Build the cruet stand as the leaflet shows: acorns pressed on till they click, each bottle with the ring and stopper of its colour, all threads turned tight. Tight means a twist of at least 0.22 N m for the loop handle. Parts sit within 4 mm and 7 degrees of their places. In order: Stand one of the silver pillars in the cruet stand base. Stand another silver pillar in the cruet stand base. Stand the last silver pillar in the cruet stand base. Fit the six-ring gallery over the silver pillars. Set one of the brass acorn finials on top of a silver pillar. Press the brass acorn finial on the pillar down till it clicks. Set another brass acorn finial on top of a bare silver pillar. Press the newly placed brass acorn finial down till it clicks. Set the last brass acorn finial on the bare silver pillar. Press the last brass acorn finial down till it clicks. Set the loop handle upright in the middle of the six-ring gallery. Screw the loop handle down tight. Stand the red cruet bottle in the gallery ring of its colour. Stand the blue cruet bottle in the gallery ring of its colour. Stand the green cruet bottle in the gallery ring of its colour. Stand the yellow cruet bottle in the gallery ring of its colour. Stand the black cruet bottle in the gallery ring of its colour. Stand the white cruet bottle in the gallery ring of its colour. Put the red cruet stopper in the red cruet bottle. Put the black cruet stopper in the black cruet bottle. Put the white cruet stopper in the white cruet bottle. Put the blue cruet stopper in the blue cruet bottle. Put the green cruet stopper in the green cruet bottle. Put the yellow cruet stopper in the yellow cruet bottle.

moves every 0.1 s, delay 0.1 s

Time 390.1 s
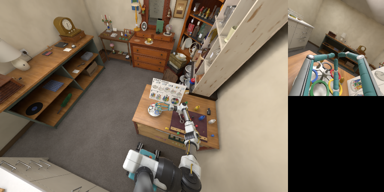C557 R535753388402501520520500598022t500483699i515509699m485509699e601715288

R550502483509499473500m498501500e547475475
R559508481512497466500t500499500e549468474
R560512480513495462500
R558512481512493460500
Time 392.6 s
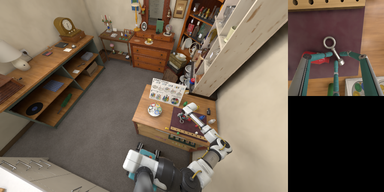C557 R613786365499600507438494578029t500479699i518511699m482511699e629690272

R499511499
R498510499
R499506499
hold
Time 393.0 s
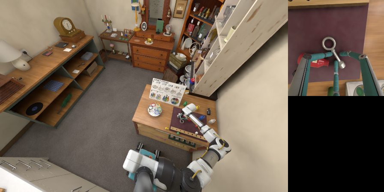C557 R613790365499600507438494578029t500479699i518511699m482511699e628691273

hold
Rt500499500i492495501m507496500
Rt500508501i493496501
Ri492495500
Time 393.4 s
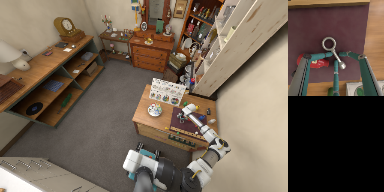C557 R613790365499600507438494578020t500481700i512507700m487508700e628691273

Ri493495499
Ri490494499m502499500
Ri490494498m503499499
Ri488493497m505499499
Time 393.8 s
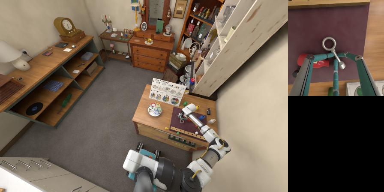C557 R613790365499600507438494578014t500485701i510505701m487506700e629691273

Ri485492494m506500498
Ri485491494m508501498
Rm509502498
hold
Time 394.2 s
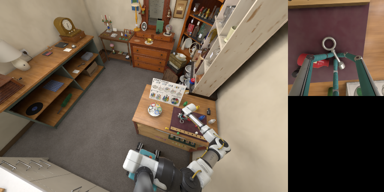C557 R613790365499600507438494578013t500485701i509505701m487506700e629691273

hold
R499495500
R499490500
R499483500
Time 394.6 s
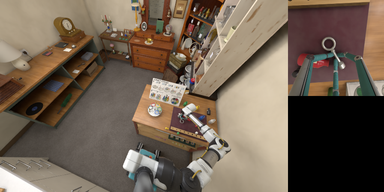C557 R613789365499600507438494578013t500485701i509505701m488506700e629691273

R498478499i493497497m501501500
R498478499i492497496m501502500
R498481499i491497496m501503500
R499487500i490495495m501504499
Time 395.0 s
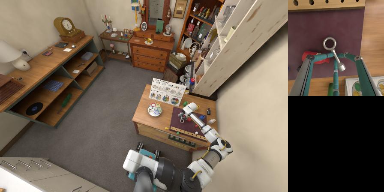C557 R613783365499600507438494578011t500486701i507505700m489507700e630688272

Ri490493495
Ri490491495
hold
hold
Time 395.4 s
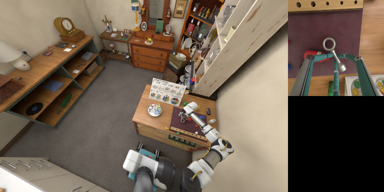C557 R613781365499600507438494578010t500486701i505504699m489507698e630688272

R497498499500504500500
R496498499500508500500
R494499499499515501500
R493499499499521501500
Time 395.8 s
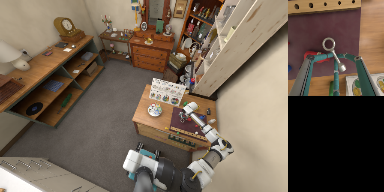C557 R613781365499600507444494583010t500485701i505504699m489507698e630688272

R491499499499529502500
R489499499499535502500
R486500498498541502500e496505504
R485500499498545502500
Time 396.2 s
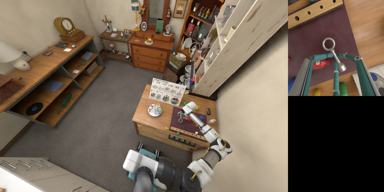C557 R610782365499600506478494597010t500485701i505504699m489507698e629690272

R485500499498548502500
R485500499498550502500
R484500498498552501500
R483500498498552501500
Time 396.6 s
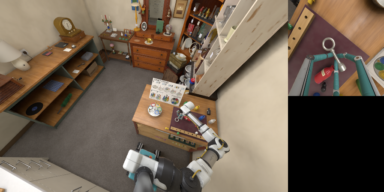C557 R604782364500600503541497591010t500485701i505504699m489507698e627693274

R483500498498551501500e493510504
R485500499498550501500e493509504
R486501498498547501500e493508504
R487500499498543500500
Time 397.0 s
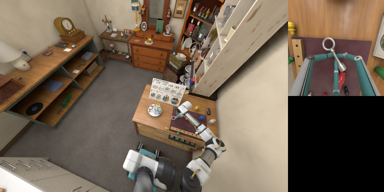C557 R600783364500600501583500555010t500485701i505504699m489507698e624697275

R489499499499537500500
R490499499499531500500
R492500499500523500500
R494500500500516500500
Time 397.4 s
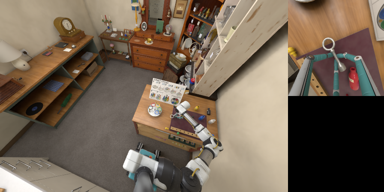C557 R597784364500600500597500524010t500485701i505504699m489507698e622700276

R496503499
R498506499
R499509499500501499500
R499510499
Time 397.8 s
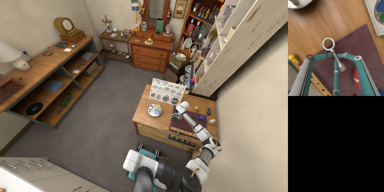C557 R597786364500600500598500519010t500485701i505504699m489507698e622701276

R499509499
R499508499500500500500
R499507499
R498507500
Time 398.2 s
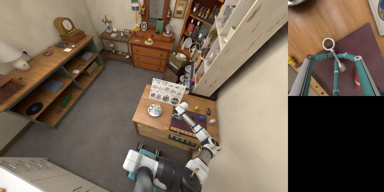C557 R597789363500600500598500519010t500485701i505504699m489507698e621702276

R498504500
hold
Ri500499501m499498502
Ri501498501
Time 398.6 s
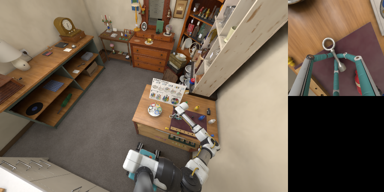C557 R597790364500600500598500519011t500486700i506505700m488506700e620703276

Ri500497501m499497503
Ri499495499
R499501499t500501500i499497499m500499500
Ri499500499m500501499
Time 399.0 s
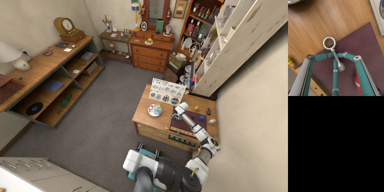C557 R597790364500600500598500519011t500486701i507503701m488504701e620703277

Rt500499500i500502500
Rt500498500i501502500m498502500
Rt500497500i502502500m497502500
Rt500496500i503502500m497502500
Rt500492500i509506500m493505500
Rt500490500i513508500m492506500
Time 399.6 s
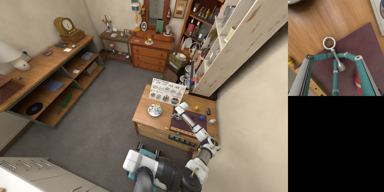C557 R597790364500600500598500519015t500484700i509505700m486506700e620703276

Rt500492500i512507500m493506500
Rt500495500i509504500m496504500
hold
Rt500502499i498498499m503499499
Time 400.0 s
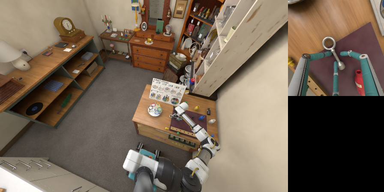C557 R597790364500600500598500519037t500475700i522513699m479512700e621703276

R498500498t500508498i490494498m509495498
R498498498t500512497i485491496m514492496
R498493498t500510497i487493496m512493496
R498484498t500497502i505503502m495503502
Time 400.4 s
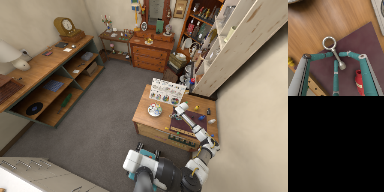C557 R597791363500600500598500519015t500485697i512506697m488506697e621703276

R498479499500496500500t500493503i507505503m492506503e507489500
R495482501500484500500i508505503m491506504
R492489502500470500500i502501501m497501501
R489494503500457500500m501500500
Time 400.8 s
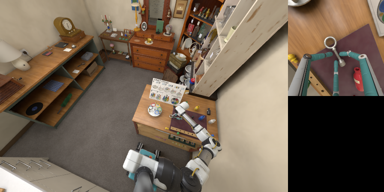C557 R596785364500600500595500533031t500479700i519511700m481511700e622700277

R487496504500449500500m502499499
R486496504500444500500e499490510
R485497505500439500500e499488511
R485497505500436500500e498488513
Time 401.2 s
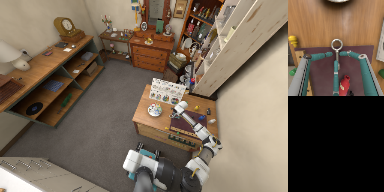C557 R592784365500600500565500576029t500479700i518510700m482510699e622697279

R484498506500433500500e497489512
R484499505500433500500e496490513
R484501505500433500500e496491512
R484502505500434500500e495492512
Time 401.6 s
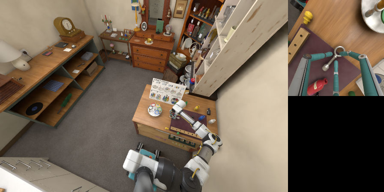C557 R587784367500600500486500599029t500479700i518510700m482510699e621693283

R484503504500436500500e494493513
R485503505500439500500
R486504504500443500500
R488504504500448500500
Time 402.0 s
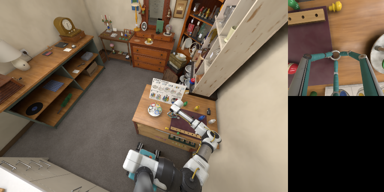C557 R582786369500600500424500565029t500479700i518510700m482510699e619691287

R489503503500457500500
R493501502500473500500
R496500500500487500500
hold
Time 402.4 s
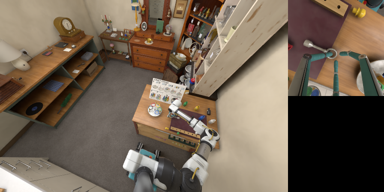C557 R580787370500600500405500532029t500479700i518510700m482510699e618690289

hold
hold
hold
hold
R499499499
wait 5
R499504501t500501500i498499499
R498509502500501499500t500505498i493496497m506496498
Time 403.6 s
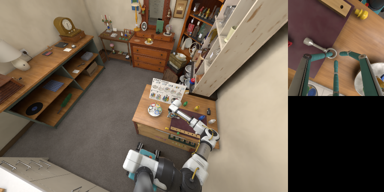C557 R580787369500600500405500532029t500479700i518510700m482510699e618690289

R498512502t500502500i498499500m501499500
R498512502t500502500i499499500m502499500
R499510501t500505499i495497499m505497499
R499508500t500501500i499500500m501500500
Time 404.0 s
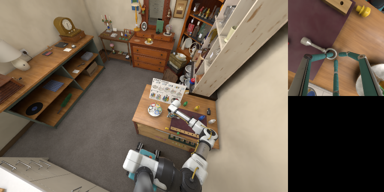C557 R580791370500600500405500533019t500484699i514508698m486508699e616693290

R499505499t500503499i495497499m505497499
Rt500498501i503502501m497502501
Ri503502501
Rm496502502
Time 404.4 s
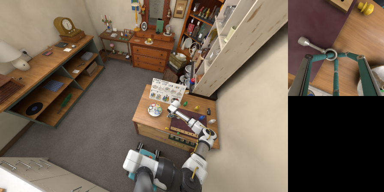C557 R580792371500600500405500532016t500485699i512507698m487507698e615693290

Rt500497502i503502502m496502502
Ri503502502
R499501499t500503501i497498501m503498501
Rm503498501
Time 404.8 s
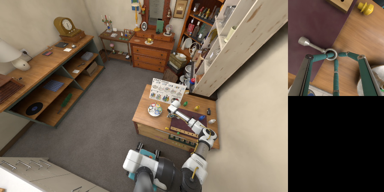C557 R580792371500600500405500533019t500485700i514508700m486508700e616693290

Rt500503501i497498501
Rt500503501i497498501m503498501
Rt500504500i497498500
Rt500506499i495498500
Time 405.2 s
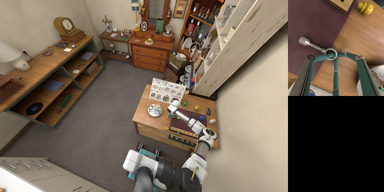C557 R580792371501600500405500533009t500489701i509505700m490506701e616693290

Rt500504498i497499499
Rt500503498i497499498
Ri498499498
hold
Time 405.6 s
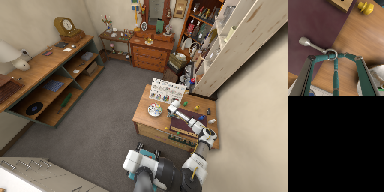C557 R580792371500600501405500533006t500491699i507505699m490505700e616693290

Rt500502499i500498499
Ri500497500
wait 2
R500495497
R501486496
R503476496t500500501i500501500e509487497
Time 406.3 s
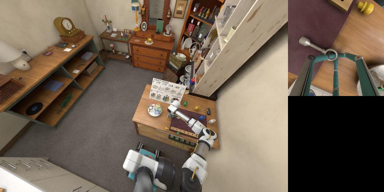C557 R580791370500600500405500532006t500492699i508504699m490505701e616693290

R505468497e512482496
R509465496t500500501
R513464494
R519463493
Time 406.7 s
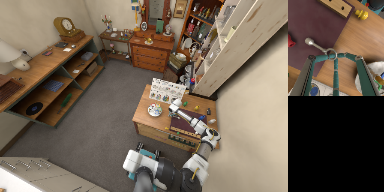C557 R582782369501600500405501532007t500491700i508505699m490506701e620687288

R523465491t500501499i500499500
R527468490
R530472488
R532476488
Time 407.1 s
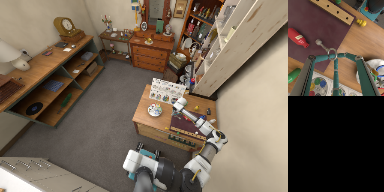C557 R590771366500600500405500532006t500492699i508505700m490506701e626681282

R533481488
R533487487t500499500
R531490488e512491483
R528494490e510493484
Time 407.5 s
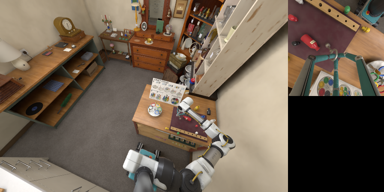C557 R602765362500600500405500533006t500491699i508504699m491505701e631678276

R523495491e508494487
R515494494500501500500e506495490
R507489497
R501486499t500501500
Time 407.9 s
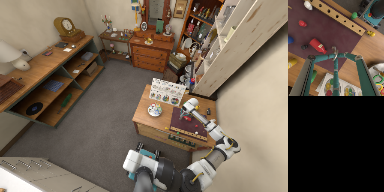C557 R609763360500600500406500533007t500490700i508504700m491505701e633676273

R499486500t500502500
R498490499t500504500i499500500
R498493499i499499500
Rt500504499
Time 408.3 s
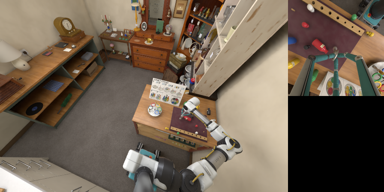C557 R609760360500600500406500533006t500491700i508505700m491506701e633675272

Rt500503498i499497499
Rt500502498
Rt500500499i499496499
Ri499496499
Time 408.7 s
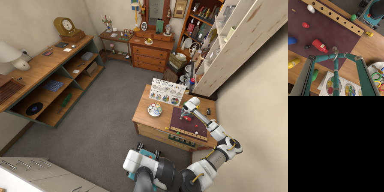C557 R609760360500600500406500533006t500491699i507504699m491506701e633675272

hold
hold
hold
R498486500
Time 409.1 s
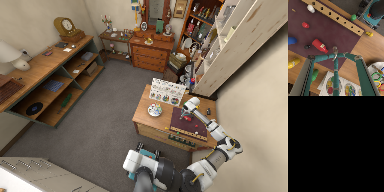C557 R609760360500600500406500533006t500490699i508503699m491506701e633675272

R495473501
R482463506
R468464511500500501500
R453468517
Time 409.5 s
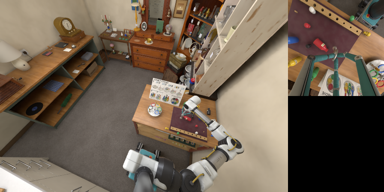C557 R606752361500600500406500533006t500490699i508503699m491506701e633671275

R444474520501500502500e484491530
R440478521e481493532
R439481522501500502500
R438484522501500502500
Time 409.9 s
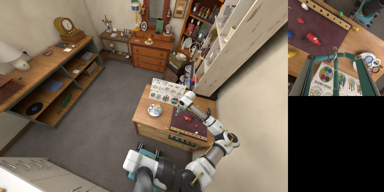C557 R586743369498600501406498533006t500490699i508503699m491506701e627669285

R438485522501500503500
R438486522
R438486522501500502500e469497533
R438487522501500502500e466496534
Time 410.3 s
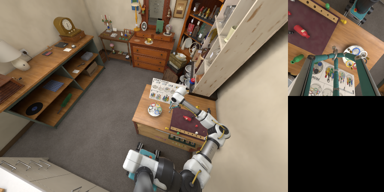C557 R568739375496600502406495533006t500490699i508503699m491506701e617669297

R437488522502500502500e465496532
R437490522502500502500e462497532
R438491522502500502500
R443494520
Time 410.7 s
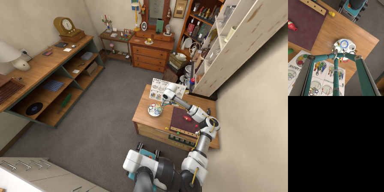C557 R548736383493600503406493533006t500490699i508503699m491506701e605667308

R451499517501500502500
R467505511
R482510505
R494509501
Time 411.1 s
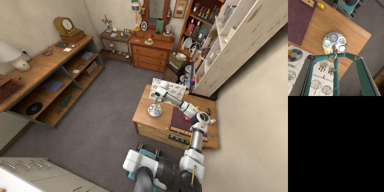C557 R533737388492600504406491533006t500490699i508503699m491506701e596669313

hold
hold
hold
hold
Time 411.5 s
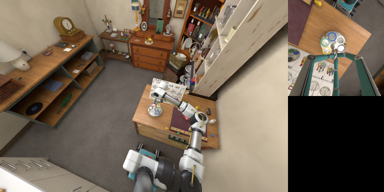C557 R533739389491600504406490533006t500490699i508503699m491506701e596670313

hold
hold
hold
R499499500
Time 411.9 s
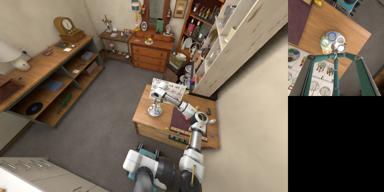C557 R533739389491600504406490533006t500490699i508503699m491506701e596670313

R500500501
hold
R500500500
hold
